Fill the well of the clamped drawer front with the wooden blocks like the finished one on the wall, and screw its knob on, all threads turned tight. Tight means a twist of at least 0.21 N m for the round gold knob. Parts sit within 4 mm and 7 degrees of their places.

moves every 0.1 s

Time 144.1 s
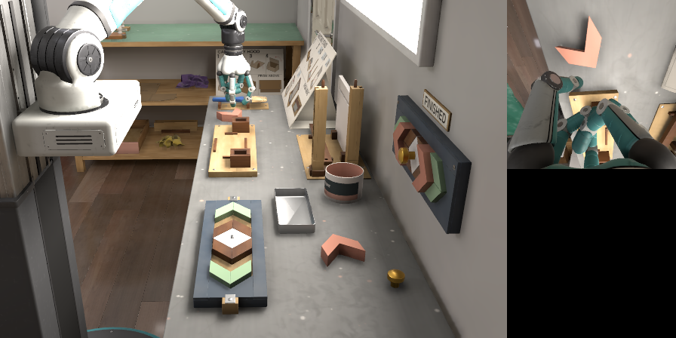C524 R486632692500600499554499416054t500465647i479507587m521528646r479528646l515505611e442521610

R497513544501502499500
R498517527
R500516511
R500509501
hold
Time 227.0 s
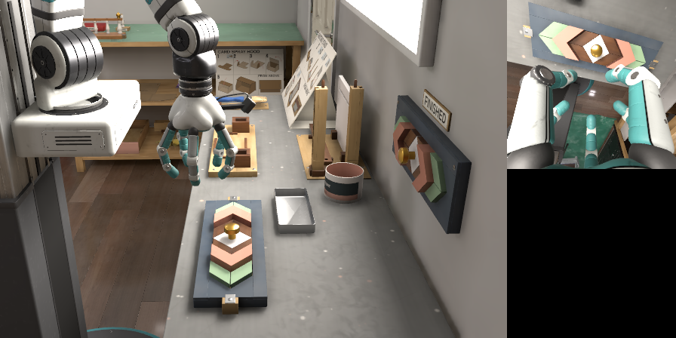C524 R475607496500600500436500423080t500452647i545485646m528539646r472538647l455485646e412475536

done
